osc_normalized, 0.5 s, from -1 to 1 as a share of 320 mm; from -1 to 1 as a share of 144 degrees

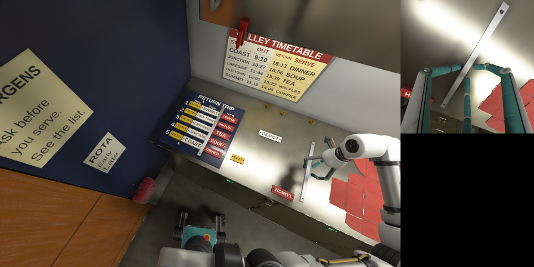R 475 -515 23, -1 0 -100, -34 -94 1, 36, tips 0 -25 200, 21 12 199, -21 12 199. Base. Camera 213 -5 820, 45 5 -89, 10 -99 -1

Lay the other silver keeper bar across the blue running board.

[0.000, 0.000, -0.022, 0.000, 0.000, 0.000, 0.60, 0.000, 0.005, 0.001, -0.001, -0.003, 0.001, 0.003, -0.002, 0.000, 0.000, 0.000, 0.000]
